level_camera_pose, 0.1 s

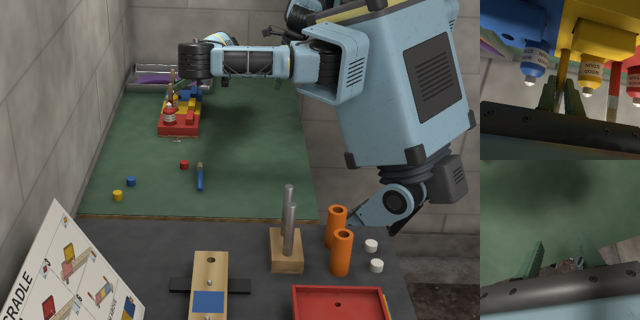R 142 757 1780, -26 97 4, 15 0 99, 54. L -177 803 1824, -81 58 0, 0 0 -100, 15. Base. Camera 898, 2 50 86, 100 -3 0
R535689695474597504515500599054 L456701706419558500500500400015 B500500500

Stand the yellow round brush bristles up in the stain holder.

L456702706419558500500500400000
